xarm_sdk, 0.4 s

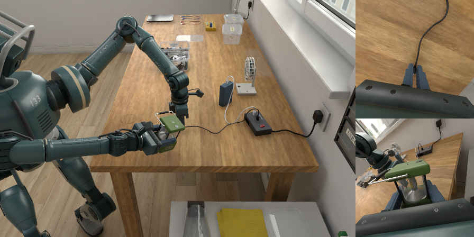R 434 366 111, 4 94 -35, 95 -14 -27, 57. L 362 504 31, 4 0 -100, 81 -58 3, 10. Camera 1038 -123 761, -60 53 -60, 69 73 -3
right.set_servo_cartesian([433.6, 366.1, 111.0, -141.7, -63.7, 46.2])
right.set_gripper_position(442)
left.set_servo_cartesian([362.3, 504.0, 30.9, 178.4, -1.5, 54.3])
left.set_gripper_position(75)

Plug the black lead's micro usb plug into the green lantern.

right.set_servo_cartesian([433.5, 365.9, 111.7, -141.6, -63.8, 46.1])
right.set_gripper_position(365)
left.set_servo_cartesian([411.8, 528.6, 68.1, 170.7, -11.1, 48.6])
left.set_gripper_position(1)
